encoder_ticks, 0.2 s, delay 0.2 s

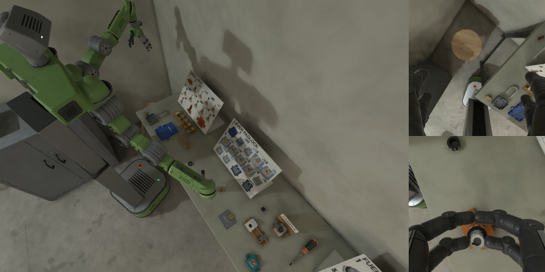R joints 86 19 47 18 61 -124 0, 189 -643 91, 27 30 -91, 74 -67 0, 0, tips 18 -9 130, 18 4 130, -18 17 130, -18 -17 130. L joints 8 57 45 10 119 148 -140, 671 278 404, 0 1 -100, 31 -95 0, 126, tips 18 74 147, 18 -74 147, -18 -74 147, -18 74 147. Torso joints 822. Base. Camera -105 -870 1213, 43 32 -84, 59 -81 -1
3024,2265,2578,2249,2742,632,2053,0,18,-9,130,18,4,130,-18,17,130,-18,-17,130,2137,2700,2564,2167,3408,3733,450,126,18,74,147,18,-74,147,-18,-74,147,-18,74,147,822,0,0,2048

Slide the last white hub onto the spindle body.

3025,2275,2545,2255,2726,658,2032,0,18,-7,130,18,2,129,-18,14,129,-18,-14,129,2138,2700,2565,2167,3408,3733,450,126,18,74,147,18,-74,147,-18,-74,147,-18,74,147,822,0,0,2048
